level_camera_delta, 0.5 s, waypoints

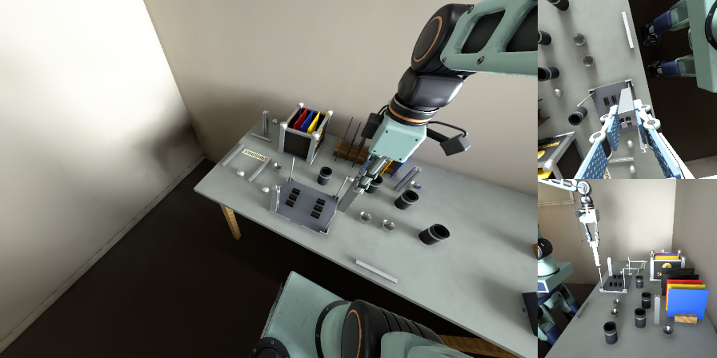R 226 349 266, 0 100 1, -47 1 -88, 24. Base. Head 28 52. Camera 698, 0 79 61, 100 0 0

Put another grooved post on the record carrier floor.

R492506505497501499477 B500500500
